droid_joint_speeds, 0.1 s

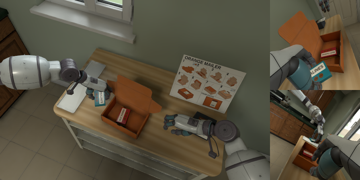R joints 73 70 -57 107 127 -54 -64, 618 -244 1012, 6 37 -93, 16 91 37, 20, tips 21 38 153, 30 78 155, 6 78 155. L joints 110 56 -103 106 94 -40 -17, 691 170 945, 1 1 -100, -47 88 0, 52, tips 21 -22 153, 30 -94 154, 6 -94 154. Torso joints 485. Base. Camera 224 -156 1823, 55 15 -82, 34 -94 6

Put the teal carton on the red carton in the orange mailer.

[-0.03, 0.00, -0.01, 0.00, 0.00, 0.01, -0.01, 0.83, 0.000, 0.000, 0.000, 0.000, 0.000, 0.000, 0.000, 0.000, 0.000, -0.12, -0.23, 0.11, -0.12, 0.43, -0.15, -0.73, 0.69, 0.000, 0.000, 0.000, 0.000, 0.000, 0.000, 0.000, 0.000, 0.000, 0.009, 0.000, 0.000, 0.00]
